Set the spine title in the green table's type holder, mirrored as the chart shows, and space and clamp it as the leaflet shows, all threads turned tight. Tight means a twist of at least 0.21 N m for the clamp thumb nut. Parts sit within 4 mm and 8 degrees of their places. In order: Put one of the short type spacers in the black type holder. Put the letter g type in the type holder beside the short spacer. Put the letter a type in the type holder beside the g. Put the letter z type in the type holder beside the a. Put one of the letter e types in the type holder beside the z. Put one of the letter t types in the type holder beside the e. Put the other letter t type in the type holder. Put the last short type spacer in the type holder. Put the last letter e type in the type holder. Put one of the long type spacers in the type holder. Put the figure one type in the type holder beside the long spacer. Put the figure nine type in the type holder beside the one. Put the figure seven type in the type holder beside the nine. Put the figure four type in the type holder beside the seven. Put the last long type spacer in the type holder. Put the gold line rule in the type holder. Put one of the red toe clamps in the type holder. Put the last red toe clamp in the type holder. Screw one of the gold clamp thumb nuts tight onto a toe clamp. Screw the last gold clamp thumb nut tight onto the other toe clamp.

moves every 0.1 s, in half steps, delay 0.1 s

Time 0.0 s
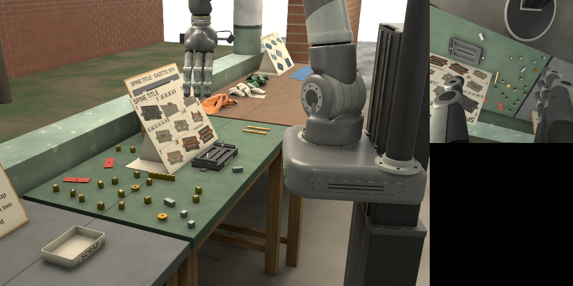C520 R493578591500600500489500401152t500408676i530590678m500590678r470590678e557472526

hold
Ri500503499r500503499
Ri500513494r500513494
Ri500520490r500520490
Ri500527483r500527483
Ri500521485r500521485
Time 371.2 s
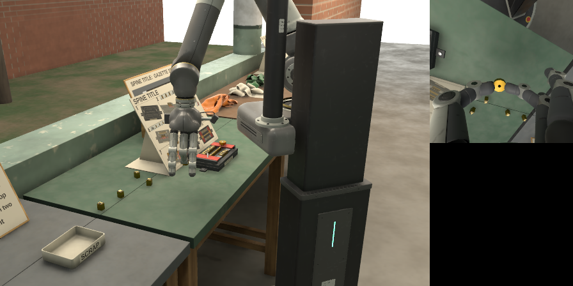C520 R481638581500600491500491400018t500475659i530596676m500516661r470596676e524481593

R537500612502458501500
R538502614503456499500
R538504614501456498500
R534508613500458500500
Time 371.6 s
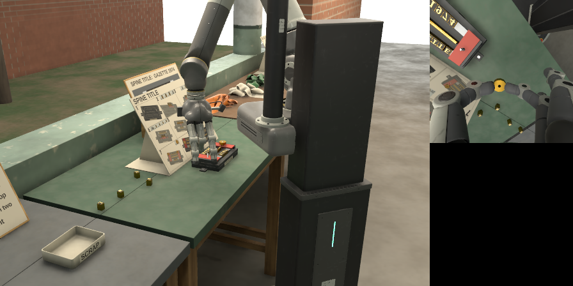C520 R489638606502600492533491406018t500475659i530595676m500516661r470595676e532481608

R531512600502462501500
R524520576503472499500
R516524548503482499500
R508524527503490499500e486514513
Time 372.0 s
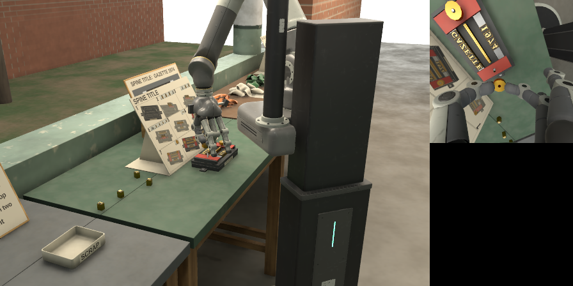C520 R496642626504600492556491418018t500475659i530595676m500516661r470595676e538485621

R503520512502496501500e482510505
R500516504502498501500e486508503
R501512503
hold
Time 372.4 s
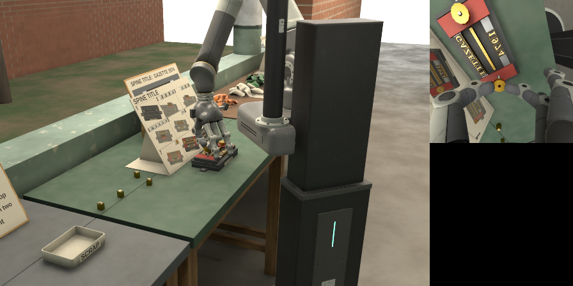C520 R496646629504600493559492420018t500475659i530595676m500516661r470595676e536488624

hold
hold
hold
hold
hold
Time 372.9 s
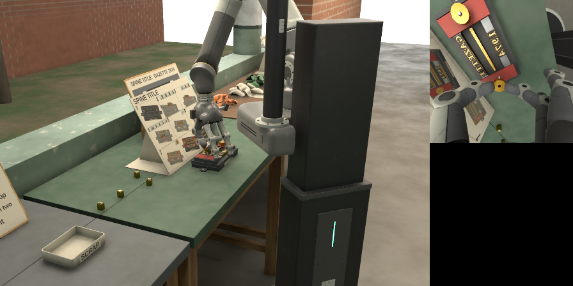C520 R496647629504600493559492420018t500475659i530595676m500516661r470595676e535489624

hold
R502506501
R504510500503500499500
R503512499
R501512498500500500500
R500514500
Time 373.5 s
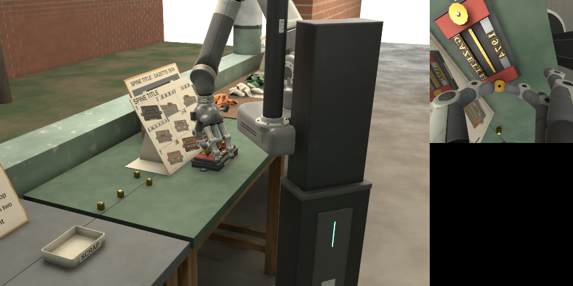C520 R497649629505600495559493420018t500475659i530595676m500516661r470595676e533489624

R500514500500504500500
R500508500500526500500
R498504499500554500500
R498504499500582500500
